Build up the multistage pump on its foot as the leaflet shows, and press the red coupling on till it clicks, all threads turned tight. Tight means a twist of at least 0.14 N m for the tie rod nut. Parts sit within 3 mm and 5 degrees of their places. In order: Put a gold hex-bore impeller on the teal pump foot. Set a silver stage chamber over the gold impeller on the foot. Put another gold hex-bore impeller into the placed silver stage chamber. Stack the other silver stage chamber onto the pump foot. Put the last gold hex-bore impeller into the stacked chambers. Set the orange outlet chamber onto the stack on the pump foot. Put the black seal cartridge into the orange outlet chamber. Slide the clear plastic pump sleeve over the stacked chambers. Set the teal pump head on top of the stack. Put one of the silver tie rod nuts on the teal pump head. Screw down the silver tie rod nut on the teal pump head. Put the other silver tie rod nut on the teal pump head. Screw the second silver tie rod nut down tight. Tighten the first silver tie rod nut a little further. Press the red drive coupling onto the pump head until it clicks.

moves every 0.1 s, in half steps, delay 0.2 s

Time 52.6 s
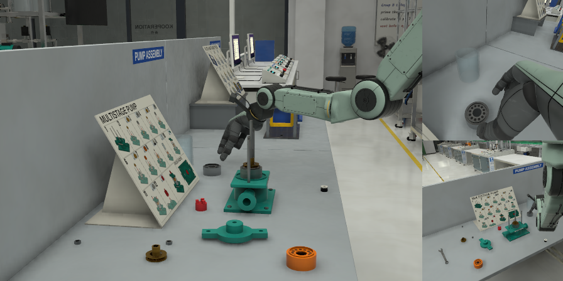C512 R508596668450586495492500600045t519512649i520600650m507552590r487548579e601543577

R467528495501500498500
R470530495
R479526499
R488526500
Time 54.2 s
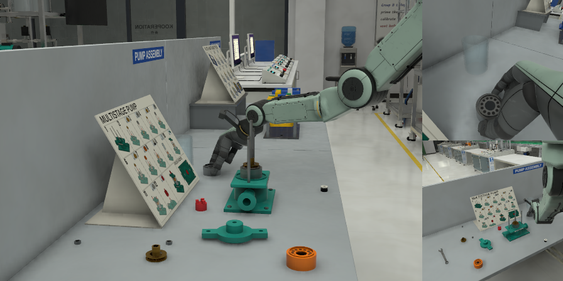C512 R501608667451587496492500600037t519518649i520595650m507552590r487548579e594536581

Rt500505500i500496500m500500499
Rt501510499i501492499m501500496r500500497
Rt501512498i501489498r500500496
Rm500500496
Rt501513498i501488498m500500496r500500497
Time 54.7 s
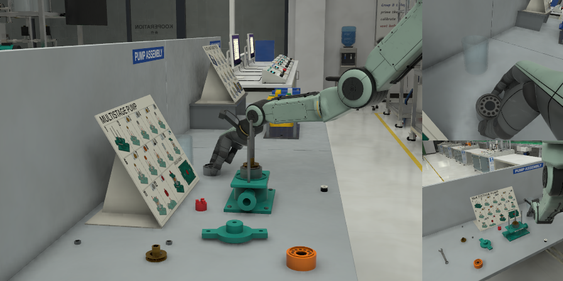C512 R501608667450587496492500600034t519519649i520592650m508552588r487549579e594536581

Rm500500496r500500497
Ri501489499m500500496r500500497
Rm500500496r500501497
Rt501512499m500500496r500501497
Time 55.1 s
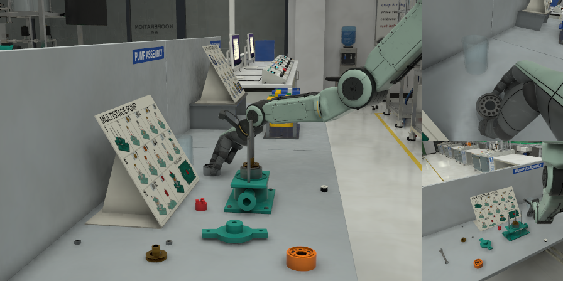C512 R501608667451587496492500600033t519519648i520591650m508552582r487549573e594536581

hold
R500488500m500501497r500501497
R500466500
R500448500
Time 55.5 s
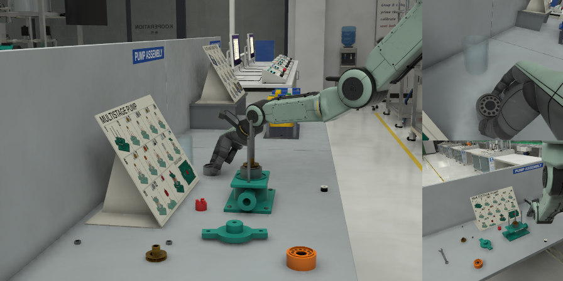C512 R501608667450587496492500600033t519520649i519591650m508552578r487550570e594536581

R500438500m500501499r500502499
R502430494500502500500
R505418484500504500500
R514420471500504500500
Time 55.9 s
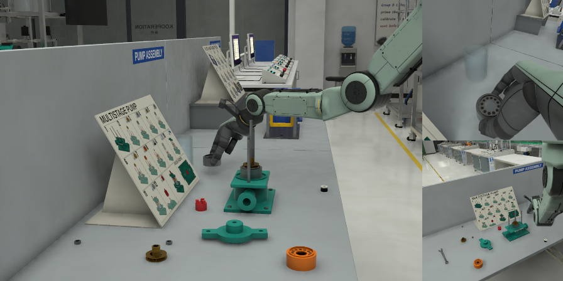C512 R501598667451587496492500600033t519520649i519592650m508553576r487551568e596538579

R524430456500504500500
R529438445500506500500
R533440435500506500500
R536442426498506499500
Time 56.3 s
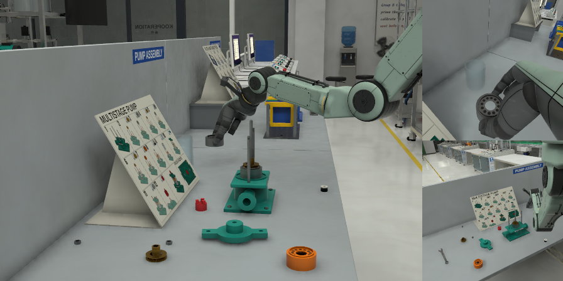C512 R505580660450587499496499600034t519520649i519592650m508554575r487552568e601546571

R540444421498508499500
R540446421498508499500
R541448422498506499500
R543448420498506499500
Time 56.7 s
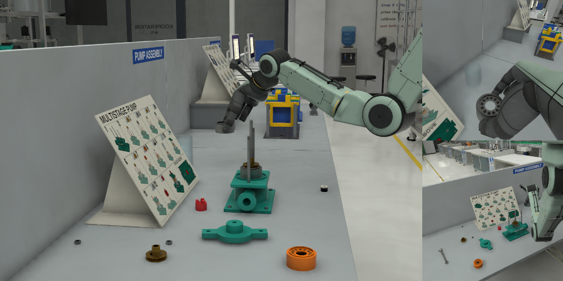C512 R512568646450587502502499600034t519520649i519592650m508554575r487552568e606551563

R541448419498508499500
R540446421498508499500
R540446421498506499500
R541448419498506499500
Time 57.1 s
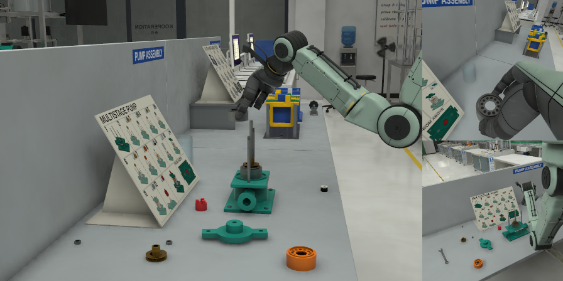C512 R521556628450586505508499600034t519520649i519592650m508554575r487552568e611556554

R541450419498508499500
R542454418498508499500
R543460416498508499500
R543474416497508498500
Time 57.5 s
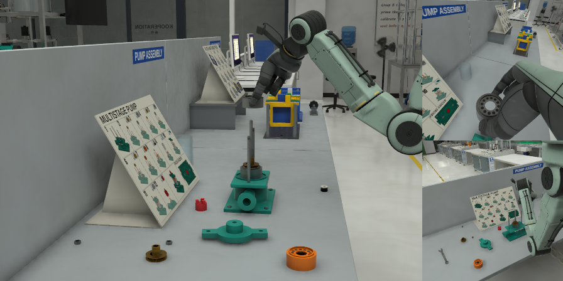C512 R530545611450586508514499599034t519520649i519592650m508554575r487552568e614558547

R536508430497508498500
R527540448499506497500
R513552473499504497500
R503546492
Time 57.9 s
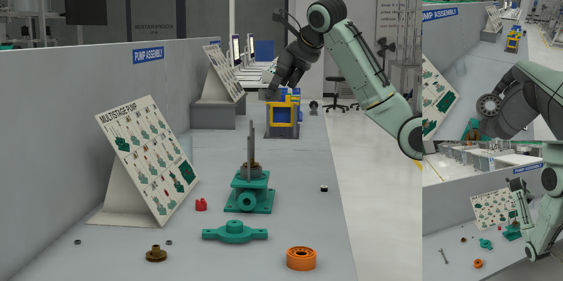C512 R539540593451586511521500598034t519520649i519592650m508554575r487552567e617559540

R500526500
R500508500
hold
hold
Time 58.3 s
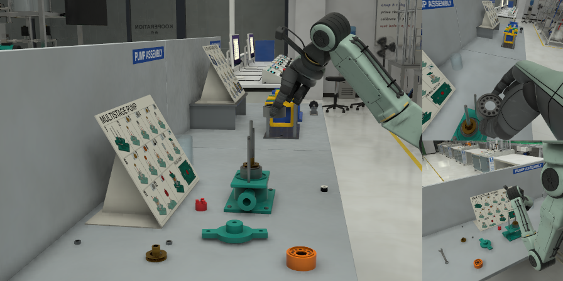C512 R541549590452587512522499597034t519520649i519592650m508554575r487552568e626561536

R478500505
R453502510499500502500
R439506513
R439514513
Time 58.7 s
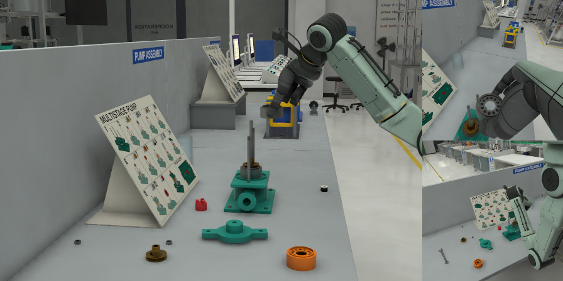C512 R536550591451587511522500597034t519520649i519592650m508554575r487552568e622561538

R460534507
R483554503
R497564501
R503566499
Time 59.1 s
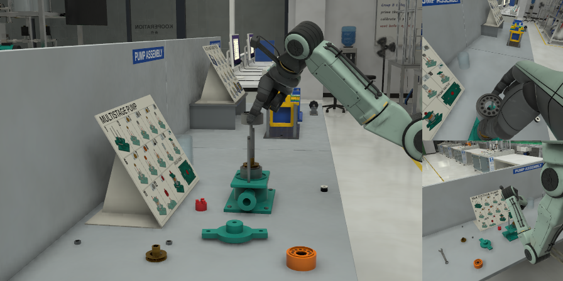C512 R527556593452587511522500597034t519520649i519592650m508554575r487552568e617560539

R501566498
R500562500
R503548499
R503532499
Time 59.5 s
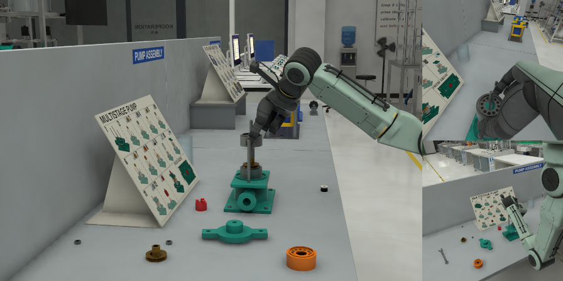C512 R527572593451587511522500597034t519520649i519592650m508554575r487552568e627562536

R501524498
R500522500
R500520500
R500520500
